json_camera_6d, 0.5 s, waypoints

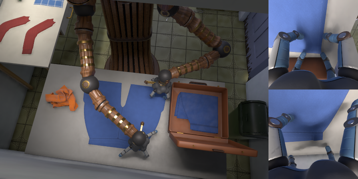R 32 364 1397, 2 34 94, 54 79 -29, 165, tips 0 -93 179, 140 0 163, 0 92 179, -146 0 158. L 188 12 1524, 1 33 94, -61 -75 27, 91, tips 0 57 180, 56 0 180, 2 -54 180, -57 -2 180. Base. Camera 1477, -2 -34 -94
{"right": {"position": [0.032, 0.364, 1.397], "rotation": [0.840, -0.517, 0.164, 0.542, 0.787, -0.295], "gripper": 0.165, "thumb": [0.000, -0.093, 0.179], "index": [0.140, 0.000, 0.163], "middle": [0.000, 0.092, 0.179], "ring": [-0.146, 0.000, 0.158]}, "left": {"position": [0.188, 0.012, 1.524], "rotation": [-0.795, 0.574, -0.198, -0.607, -0.748, 0.267], "gripper": 0.091, "thumb": [0.000, 0.057, 0.180], "index": [0.056, 0.000, 0.180], "middle": [0.002, -0.054, 0.180], "ring": [-0.057, -0.002, 0.180]}, "base": [0.000, 0.000, 0.000]}

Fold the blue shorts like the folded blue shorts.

{"right": {"position": [0.042, 0.357, 1.399], "rotation": [0.916, -0.384, 0.116, 0.401, 0.857, -0.323], "gripper": 0.130, "thumb": [0.000, -0.079, 0.179], "index": [0.146, 0.000, 0.157], "middle": [0.000, 0.069, 0.179], "ring": [-0.146, 0.000, 0.158]}, "left": {"position": [0.187, 0.016, 1.521], "rotation": [-0.794, 0.564, -0.227, -0.607, -0.756, 0.245], "gripper": 0.102, "thumb": [0.000, 0.060, 0.179], "index": [0.061, 0.000, 0.179], "middle": [0.001, -0.061, 0.179], "ring": [-0.061, -0.001, 0.179]}, "base": [0.000, 0.000, 0.001]}
